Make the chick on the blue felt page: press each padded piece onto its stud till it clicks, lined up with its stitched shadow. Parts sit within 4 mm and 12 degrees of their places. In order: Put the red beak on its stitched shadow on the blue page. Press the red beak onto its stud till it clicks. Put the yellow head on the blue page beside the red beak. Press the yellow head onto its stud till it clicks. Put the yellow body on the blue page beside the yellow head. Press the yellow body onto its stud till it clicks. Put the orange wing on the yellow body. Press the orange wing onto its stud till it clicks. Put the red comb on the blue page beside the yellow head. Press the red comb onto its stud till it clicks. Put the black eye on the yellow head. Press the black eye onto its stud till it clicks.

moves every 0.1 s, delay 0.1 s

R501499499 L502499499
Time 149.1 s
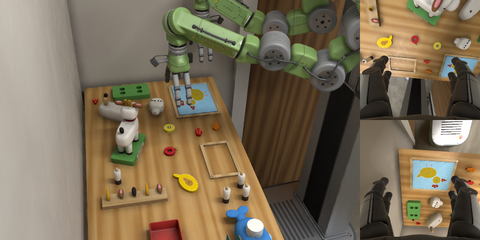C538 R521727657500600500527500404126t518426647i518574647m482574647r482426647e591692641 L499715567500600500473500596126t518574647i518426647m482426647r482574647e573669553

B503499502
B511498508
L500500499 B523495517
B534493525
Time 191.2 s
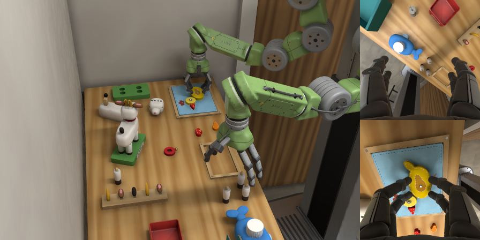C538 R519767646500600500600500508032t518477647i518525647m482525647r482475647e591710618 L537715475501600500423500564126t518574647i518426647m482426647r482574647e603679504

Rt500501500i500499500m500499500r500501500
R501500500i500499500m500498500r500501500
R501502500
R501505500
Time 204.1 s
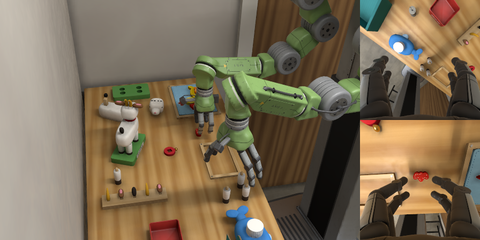C538 R523767584500600500485500599050t519467647i518533646m482532647r482468647e596709610 L537715475500600500423500564126t518574647i518426647m482426647r482574647e603679504

hold
hold
R500505501
R500511502500501500500
R501514502
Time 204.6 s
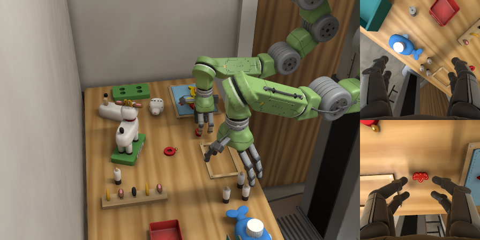C538 R523769585500600500485500599050t519467647i518533646m482532647r482468647e595709610 L537715475500600500423500564126t518574647i518426647m482426647r482574647e603679504

R501512501t500503500i500497500m500497500r500503500
R501510500t500508500i500492500m500492500r500508500
R501506500500500501500t500512500i500488500m500488500r500512500
R501503501t500502500i500498500m500498500r500502500
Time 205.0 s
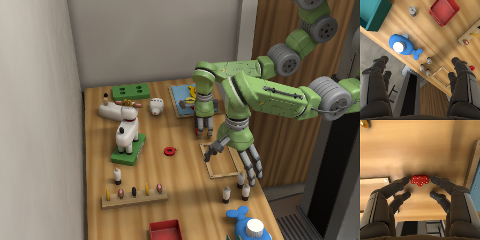C538 R523774585501600500486500599040t519473647i518528646m482528647r482472647e596711610 L537715475500600500423500564126t518574647i518426647m482426647r482574647e603679504

Rt500504498i500493498m500493498r500507498
Rt500510496i500485495m500488495r500513495
Rt500514495i500480493m500482493r500519493
Rt500513496i500481494m500487495r500513495
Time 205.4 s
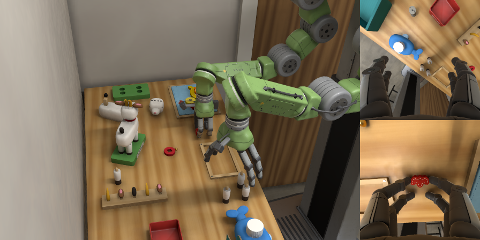C538 R523774585500600500486500599034t519475646i518525646m482516643r482484644e596711610 L537715475500600500423500564126t518574647i518426647m482426647r482574647e603679504

Rt500515496i500480494m500492498r500508498
Rr500503500
hold
R501498500
R501493500
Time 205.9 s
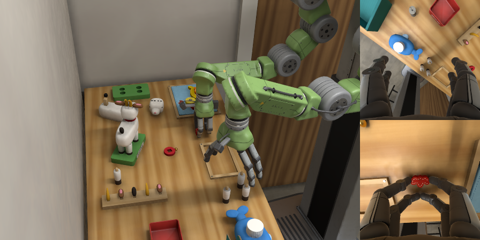C538 R523774585500600500486500599033t519476646i518525646m482507641r482493641e596711610 L537715475500600500423500564126t518574647i518426647m482426647r482574647e603679504

R500487501500502500500
R497482507500513500500
R494479513500525500500
R491478517500533500500
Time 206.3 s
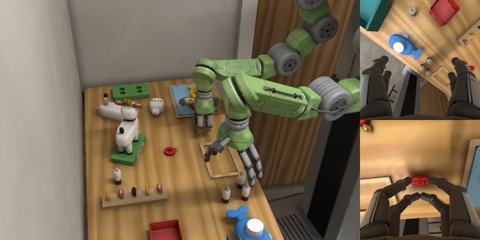C538 R522770586500600500493500600033t519476646i518525646m482507641r482493641e596710610 L537715475501600500423500564126t518574647i518426647m482426647r482574647e603679504

R490480519500538500500
R489484520500540500500
R490488521500541500500
R490493521500540500500
